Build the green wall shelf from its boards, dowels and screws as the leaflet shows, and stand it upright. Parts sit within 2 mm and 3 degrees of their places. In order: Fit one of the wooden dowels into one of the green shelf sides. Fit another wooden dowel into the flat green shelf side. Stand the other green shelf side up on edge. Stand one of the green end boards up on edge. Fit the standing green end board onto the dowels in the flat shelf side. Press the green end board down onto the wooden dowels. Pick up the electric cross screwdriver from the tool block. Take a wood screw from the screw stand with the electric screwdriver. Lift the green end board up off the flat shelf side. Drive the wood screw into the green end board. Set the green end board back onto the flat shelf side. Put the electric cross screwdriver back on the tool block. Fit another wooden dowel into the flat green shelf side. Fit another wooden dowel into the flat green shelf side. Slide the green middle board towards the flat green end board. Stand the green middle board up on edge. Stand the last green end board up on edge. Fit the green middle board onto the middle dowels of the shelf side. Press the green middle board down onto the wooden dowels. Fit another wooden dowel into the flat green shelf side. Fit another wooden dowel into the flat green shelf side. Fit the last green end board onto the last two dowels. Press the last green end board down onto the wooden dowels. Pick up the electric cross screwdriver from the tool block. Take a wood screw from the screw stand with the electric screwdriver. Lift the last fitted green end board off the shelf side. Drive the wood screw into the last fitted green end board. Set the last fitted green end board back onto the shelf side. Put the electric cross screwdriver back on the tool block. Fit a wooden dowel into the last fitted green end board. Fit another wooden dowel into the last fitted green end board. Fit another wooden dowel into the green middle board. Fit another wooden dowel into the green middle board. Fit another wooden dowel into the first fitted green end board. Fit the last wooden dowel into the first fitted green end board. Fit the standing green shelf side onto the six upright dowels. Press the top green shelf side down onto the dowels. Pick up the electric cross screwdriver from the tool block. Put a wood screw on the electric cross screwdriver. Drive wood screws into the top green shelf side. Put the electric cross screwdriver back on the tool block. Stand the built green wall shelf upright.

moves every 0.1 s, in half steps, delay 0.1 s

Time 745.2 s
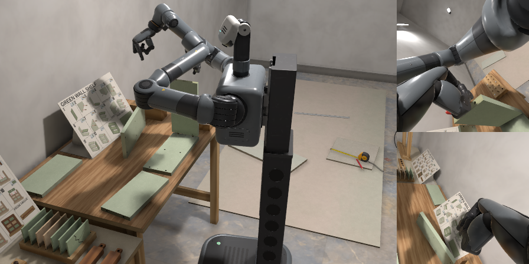C529 R440667726494600494403493475000t524544581i524548624m506544575r487540567e525682762 L497678719483596520470514406000t535454586i522468615m506456575r487459567e452662612

R568540503488462508500 L489488496509484471500t493507495i501484508
R568540503488462508500 L492512497511484471500i501485507
R570540504490464509500 L494528497511486473500i501484507
R570538504490464509500 L496532497508488475500t497501497i501494502
R566538503491462507500e539562474 L496528497506488479500t498500498
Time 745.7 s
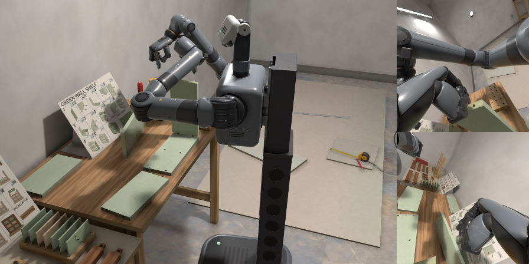C529 R458677727488598482418480446000t524544581i524548624m506544575r487540567e538703758 L495680718505596527489527404000t528459582i524453623m506456575r487459567e450673607

R562536502491464507500e548542482 L498520498505490485500t498499498i500498501
R554532503491470505500e543530485 L498514500504494490500i500499501
R542524503493476503500e533522487 L500506500t498498499i500500501
R526514500495484503500e523510494 L500500500500500498500i500501500
R512506500 Li500503499
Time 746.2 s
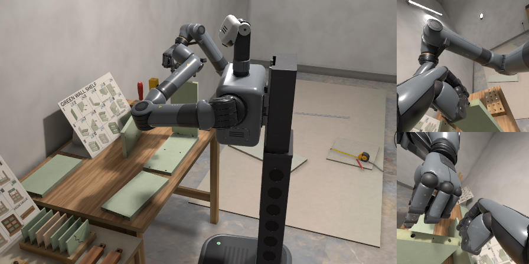C529 R471684727487595473435471430000t524544581i524548624m506544575r487540567e549711753 L495683718512595529496530405000t525458581i524451624m506456575r487459567e450678605

Lt499499499i500502500
hold
hold
R494512511498498498500 L502514502500500502500t499499500
R490524523496496497500 L504528503
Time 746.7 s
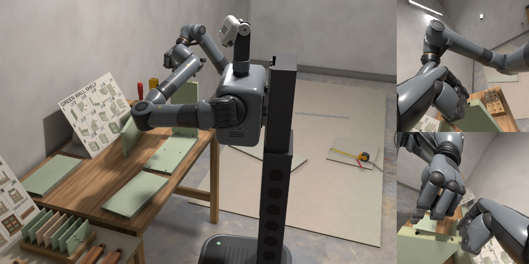C529 R471685728488595472435471429000t524544581i524548624m506544575r487540567e549712753 L495684718512595529496530405000t524457581i523453624m506456575r487459567e450679605

R493528519496496497500 L502532502
R497526508 L500528500
R500524500 L500522500
R500524498 L502522500
R500526498 L502526500
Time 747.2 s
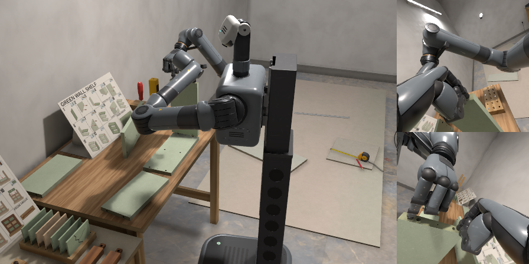C529 R470691730489595470436470429000t524544581i524548624m506544575r487540567e550714751 L495690719511595530496531405000t523456581i523453624m506456575r487459567e451683604

R498532498 L501530504
R498538500 L501536506
R498542498 L501540504
R498538498 L501536504
Ri500502501
